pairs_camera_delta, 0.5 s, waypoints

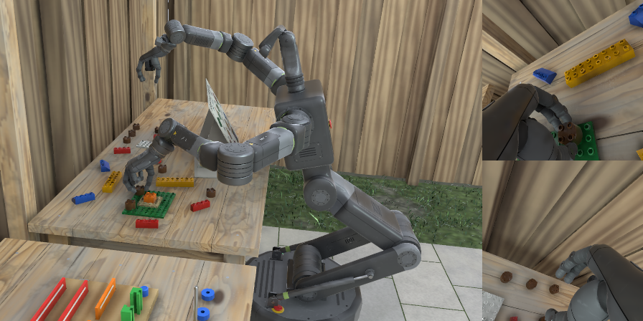R -370 -328 1939, -6 92 38, -95 -18 27, 44, tips 15 17 124, 24 76 126, 6 77 125, -10 40 66, -21 39 59. L -328 87 1549, -7 92 38, 98 -1 21, 23, tips 15 -25 124, 23 -65 125, 5 -62 125, -10 -43 56, -22 -42 51. Base. Camera 724, 6 -92 -38

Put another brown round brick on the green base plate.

R: position x=+0 y=+0 z=+0 rotation rx=-0.1 ry=+0.0 rz=+0.0 grip=-1 thumb thumb_x=+0 thumb_y=+0 thumb_z=+0 index index_x=+0 index_y=+0 index_z=+0 middle middle_x=+0 middle_y=-1 middle_z=+0 ring ring_x=+0 ring_y=+0 ring_z=-1 little little_x=+0 little_y=+0 little_z=-1 | L: position x=-1 y=+15 z=+6 rotation rx=+0.0 ry=+0.0 rz=-0.2 grip=-15 thumb thumb_x=+1 thumb_y=-24 thumb_z=-7 index index_x=-2 index_y=+11 index_z=-3 middle middle_x=+1 middle_y=+12 middle_z=-5 ring ring_x=+0 ring_y=+0 ring_z=+0 little little_x=+0 little_y=+0 little_z=+0 | base forward=+0 left=+0 turn_left=+0.0
